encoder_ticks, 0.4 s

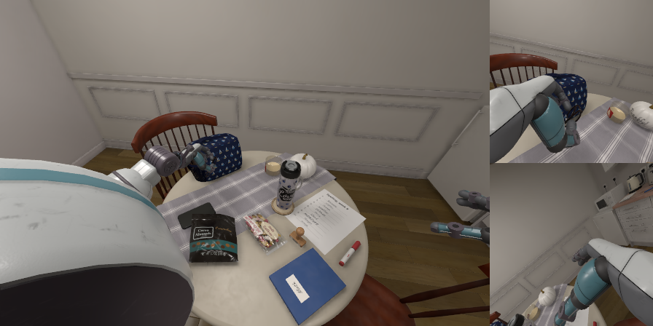R joints 53 40 -33 120 -132 43 -99, 702 -14 356, 11 92 -39, 99 -10 5, 119, tips 21 -14 152, 30 130 154, 6 130 155. L joints -14 35 46 119 40 -48 65, 473 674 176, 63 -26 -73, -46 -89 -8, 13, tips 24 -34 134, 27 -80 135, 8 -54 84. Torso joints 488. Camera 164 67 714, 49 61 -63, 78 -62 0
2653,2501,1674,3417,547,2540,922,119,21,-14,152,30,130,154,6,130,155,1889,2443,2571,3406,2509,1496,2784,13,24,-34,134,27,-80,135,8,-54,84,488

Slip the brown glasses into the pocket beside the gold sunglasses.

2654,2500,1673,3416,546,2541,922,119,21,-14,152,30,130,154,6,130,155,1967,2356,2608,3452,2300,1393,2912,0,25,-36,133,27,-77,134,8,-54,84,488
